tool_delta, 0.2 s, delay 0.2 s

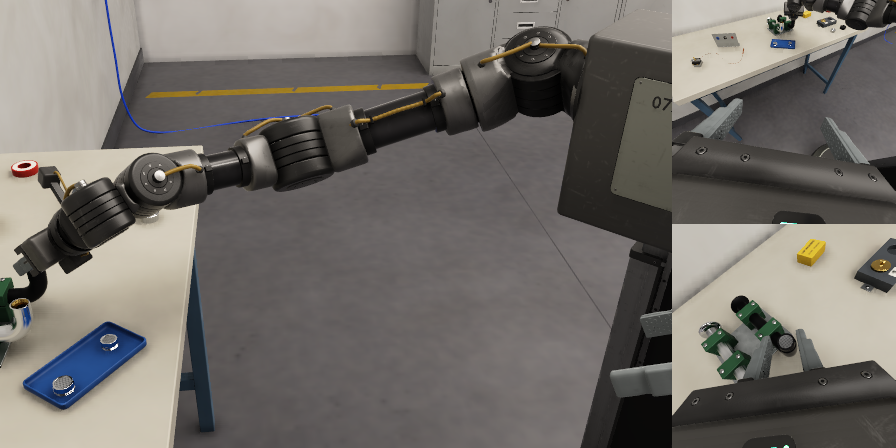R -450 615 901, -68 63 39, 50 0 87, 34. L 269 420 479, -75 54 38, 54 18 82, 110. Camera 717, 0 52 85, 100 -1 0

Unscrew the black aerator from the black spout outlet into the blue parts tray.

R502500497483501513466 L500500500
